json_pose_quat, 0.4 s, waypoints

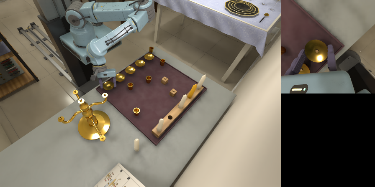R 452 -160 35, 34 -27 -90, -62 -78 1, 59. Camera 942 -390 684, -39 42 -82, 72 70 2
{"arm": {"position": [0.452, -0.160, 0.035], "rotation": [0.076, 0.921, -0.319, 0.209], "gripper": 0.059}}

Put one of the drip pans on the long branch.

{"arm": {"position": [0.477, -0.182, 0.189], "rotation": [0.074, 0.924, -0.311, 0.211], "gripper": 0.050}}
